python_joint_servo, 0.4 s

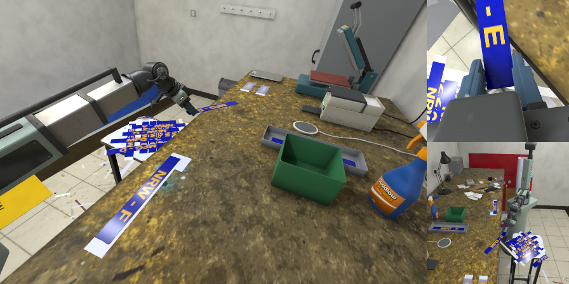R joints 58 105 100 102 -13 -67 19, 444 -712 1012, 15 -63 -76, -97 -24 0, 34. Camera -271 -502 1385, 74 -34 -58, -36 -93 10
arm.servo_j([1.012, 1.828, 0.100, 0.102, -0.221, -1.161, 0.336])
arm.gripper.move(0.034)

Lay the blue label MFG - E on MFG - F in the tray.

arm.servo_j([1.009, 1.896, 0.113, 0.115, -0.303, -1.265, 0.460])
arm.gripper.move(0.029)
